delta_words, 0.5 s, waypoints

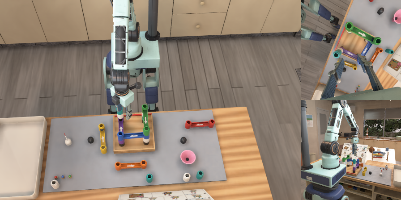R -110 1299 787, -1 100 0, 71 1 -70, 53. Base. Camera 1541, 1 83 55, 100 -1 0

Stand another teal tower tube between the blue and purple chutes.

R right 79 down 50 near 163 ccw 18 B500500500
